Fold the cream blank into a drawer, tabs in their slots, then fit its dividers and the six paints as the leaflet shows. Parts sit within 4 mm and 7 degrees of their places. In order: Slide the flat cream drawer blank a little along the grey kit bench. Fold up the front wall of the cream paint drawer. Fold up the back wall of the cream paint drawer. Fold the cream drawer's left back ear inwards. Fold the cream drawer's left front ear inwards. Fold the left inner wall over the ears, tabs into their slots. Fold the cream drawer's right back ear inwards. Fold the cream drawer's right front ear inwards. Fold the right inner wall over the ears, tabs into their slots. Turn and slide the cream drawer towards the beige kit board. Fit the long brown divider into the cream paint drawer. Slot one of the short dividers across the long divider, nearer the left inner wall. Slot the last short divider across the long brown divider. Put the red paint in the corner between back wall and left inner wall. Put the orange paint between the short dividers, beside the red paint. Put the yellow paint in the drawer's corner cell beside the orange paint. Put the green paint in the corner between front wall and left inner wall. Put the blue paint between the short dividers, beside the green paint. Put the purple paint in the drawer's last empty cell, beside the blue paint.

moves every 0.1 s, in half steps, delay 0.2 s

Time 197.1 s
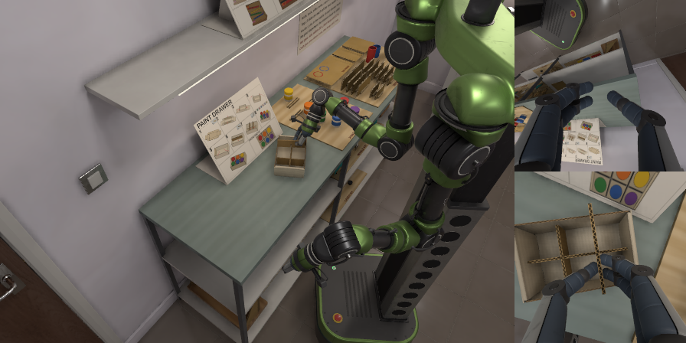C547 R543779555465592517520489597000t500491645i512507647m488508646e628734503 L530747388488592536410505456020t500519645i512482647m488482647e622734409

R507536498
R505536498501500504500
R503534499
R502532501
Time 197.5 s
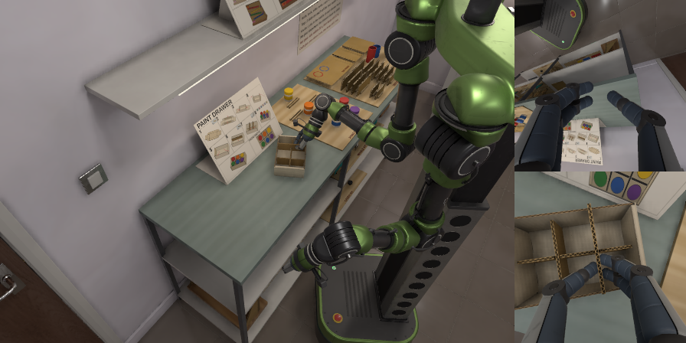C547 R544785555461590518520489597000t500490645i512506647m488508646e630733501 L530747388488592536410505456020t500519645i512482647m488482647e622734409

R500526500
R500520500
hold
hold
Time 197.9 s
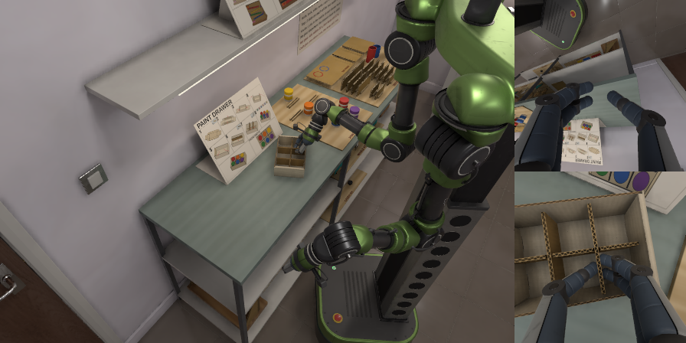C547 R544791555460590518520490597000t500490645i512506647m488508646e630733501 L530747388488592536410505456020t500519645i512482647m488482647e622734409

hold
hold
R503500499t500506498i500493497m500495498
R503502499t500501500i500499500m500499500
R502500501t500499500i500502500m500502500
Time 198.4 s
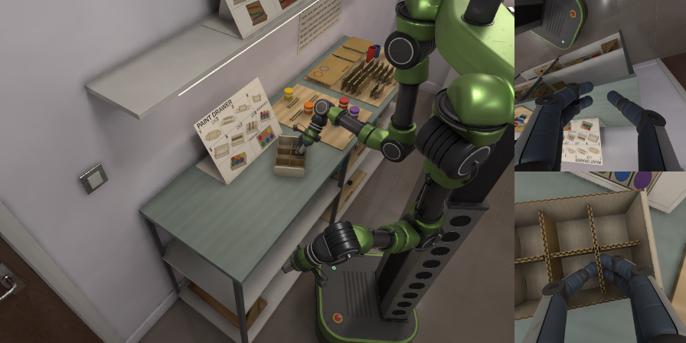C547 R544791555460590518520490597000t500490645i512506647m488508646e630733501 L530747388488592536410505456020t500519645i512482647m488482647e622734409

R502494501t500497500i500503500m500503500
R502474501t500496499i500504499m500504499
R504450501500502500500t500492500i500510500m500508500
R512416513498508499500t500484500i500518500m500516500
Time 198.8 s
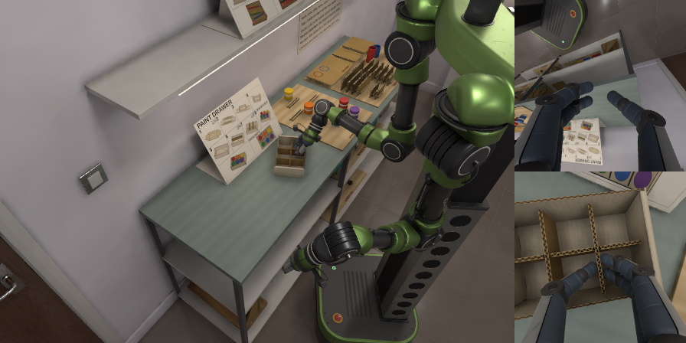C547 R544791555460590518520490597004t500488645i512509647m488510646e630733501 L530747388488592536410505456020t500519645i512482647m488482647e622734409

R526398533494516498500t500478501i500522500m500523501
R552416568491532495500t500481500i500521499m500521500
R577454598486548491500i500514500
R593486619483558489500i500508500m500507500
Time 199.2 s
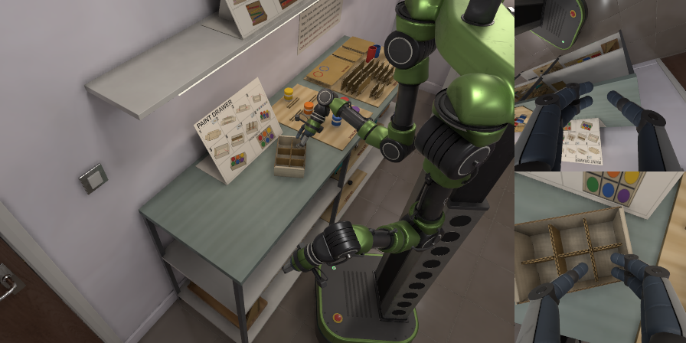C547 R548775560463591519528492596045t500467646i512530647m488530647e628734500 L530747388488592536410505456020t500519645i512482647m488482647e622734409

R598498628483562489500t500498500
R600500628483562489500
R600500628483562487500
R600500628483564487500
